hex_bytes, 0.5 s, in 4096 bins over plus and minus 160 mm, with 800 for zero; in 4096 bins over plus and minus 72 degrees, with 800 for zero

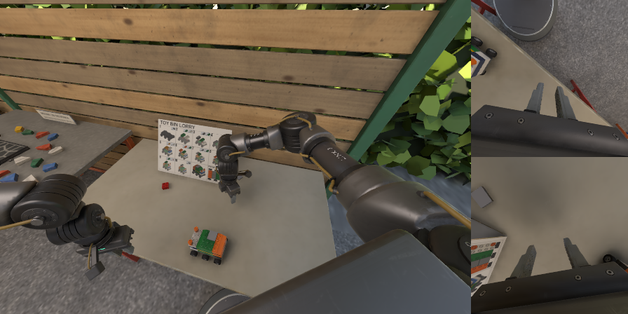R -26 644 405, 0 100 0, 48 0 -88, 55. L -352 561 150, 0 100 0, -97 0 -23, 24. Base. Camera 713, 0 70 72, 100 0 0

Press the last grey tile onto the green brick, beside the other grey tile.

AC94D981D7FD7FFBF76A2800800800800800800C77800800800
